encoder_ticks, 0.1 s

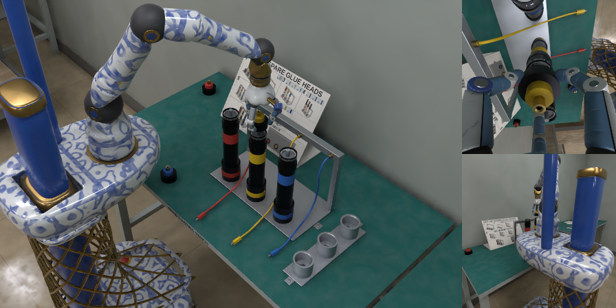R joints 64 26 35 100 -17 59 -165, 422 -279 1059, 0 0 -100, -78 63 0, 52, tips 0 -33 146, 30 17 146, -30 17 146. Torso joints 595. Base. Camera -512 -1198 2132, 49 55 -68, 74 -67 0
2780,2346,2441,3181,1858,2723,167,52,0,-33,146,30,17,146,-30,17,146,595,0,0,2048

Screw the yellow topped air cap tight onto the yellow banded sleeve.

2781,2350,2439,3187,1856,2714,167,37,0,-6,135,-4,-2,128,3,-1,129,595,0,0,2048
